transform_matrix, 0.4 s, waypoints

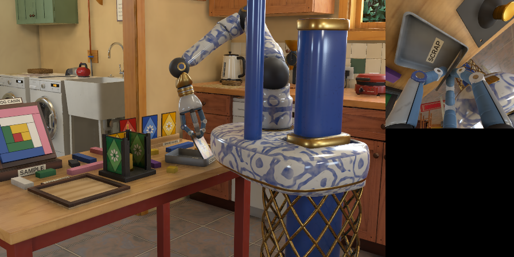R 320 127 102, -23 -18 -96, -75 -60 29, 5, tips 0 -14 147, 7 5 146, -7 5 146. Base. Camera -1143 913 441, 87 -46 -19, -46 -89 0
matrix: 0.625 -0.746 -0.229 0.320 -0.780 -0.598 -0.182 0.127 -0.001 0.292 -0.956 0.102; gripper: 0.005; thumb: 0.000 -0.014 0.147; index: 0.007 0.005 0.146; middle: -0.007 0.005 0.146
base: 0.000 0.000 0.000

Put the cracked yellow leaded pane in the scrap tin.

matrix: 0.632 -0.742 -0.225 0.330 -0.775 -0.605 -0.182 0.135 -0.001 0.290 -0.957 0.082; gripper: 0.019; thumb: 0.000 -0.022 0.146; index: 0.014 0.008 0.146; middle: -0.014 0.009 0.146
base: -0.001 0.000 0.001
